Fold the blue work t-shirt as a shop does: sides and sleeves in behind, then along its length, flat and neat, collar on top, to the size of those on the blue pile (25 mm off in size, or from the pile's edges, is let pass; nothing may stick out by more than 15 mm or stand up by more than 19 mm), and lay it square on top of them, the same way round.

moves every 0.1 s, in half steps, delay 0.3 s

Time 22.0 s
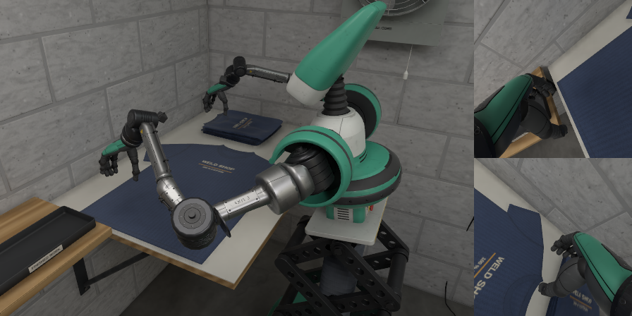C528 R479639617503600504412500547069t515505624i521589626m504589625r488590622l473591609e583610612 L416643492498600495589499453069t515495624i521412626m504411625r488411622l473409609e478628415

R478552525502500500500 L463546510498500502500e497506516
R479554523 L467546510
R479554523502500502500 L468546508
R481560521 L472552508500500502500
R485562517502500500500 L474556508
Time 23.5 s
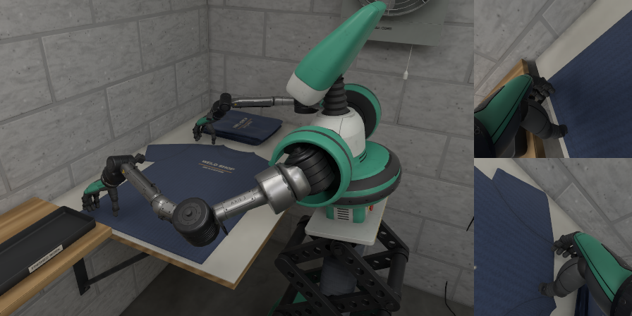C528 R467679632504600506412500547069t515505624i521588626m504589625r488590622l473591609e571624608 L396679498497600494588499453069t515495624i521412626m504411625r488411622l473409609e477638429

hold
hold
R500496500
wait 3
R500502500 L500504500
R500508500 L500508500
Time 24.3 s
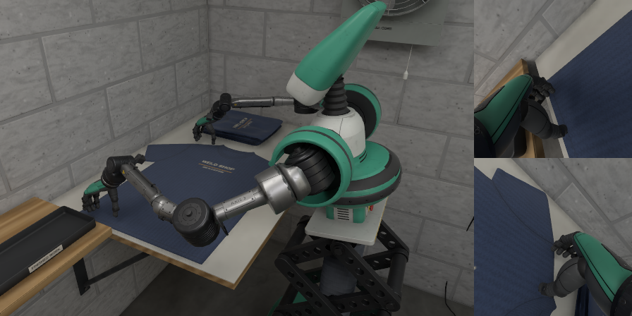C528 R466678632504600506412500547069t515505624i521588626m504589625r488590622l473591609e571624608 L396679498497600494588499453069t515495624i521412626m504411625r488411622l473409609e477638429

R500512500498500502500 L500512500502500500500
R498514500 L498512500
R498514500 L498514500
R500514500 L498514502
R500512502498500500500 L500512500502500500500
R500510502 L500508500
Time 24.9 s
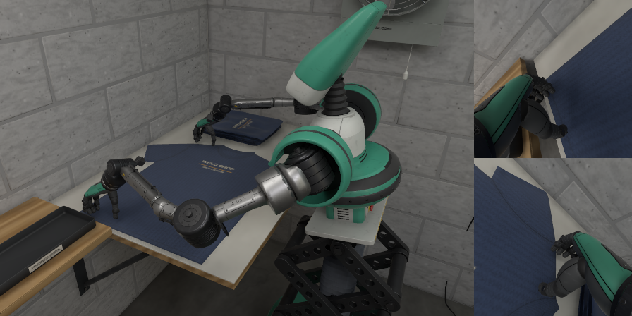C528 R466681632503600506412500547069t515505624i521588626m504589625r488590622l473591609e571625607 L395681498497600495588500453069t515495624i521412626m504411625r488411622l473409609e478639429

L500504498
R500500500
hold
hold
hold
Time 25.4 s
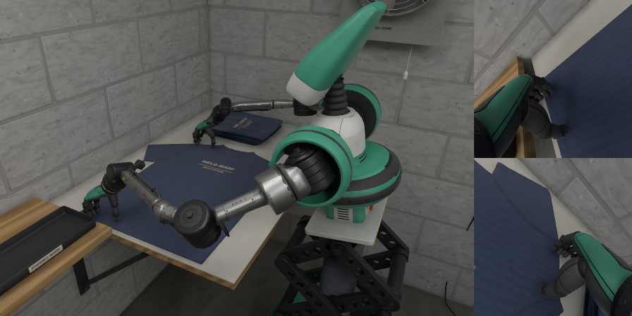C528 R466684633503600505412500547069t515505624i521588626m504589625r488590622l473591609e570626607 L395684498498600495588500453069t515495624i521412626m504411625r488411622l473409609e478640430

R500502500 L500502500
R500504500 L500504500
hold
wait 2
L500500500
R500500500
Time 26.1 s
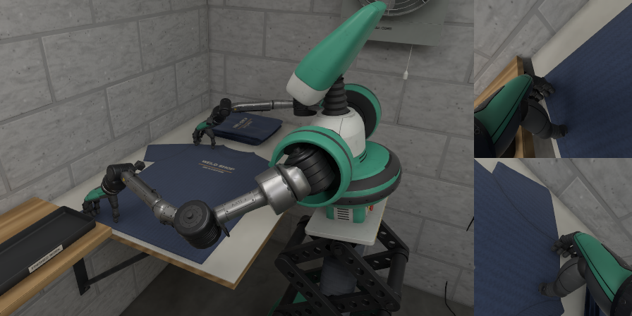C528 R466685633503600505412500547069t515505624i521588626m504589625r488590622l473591609e570626607 L395685498497600496588500453069t515495624i521412626m504411625r488411622l473409609e478640430

R500502500 L500502500
R502504498
L502502500
R500500500
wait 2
R500500496500500502500 L500502500i500500499
R498502492 L500502500500500502500
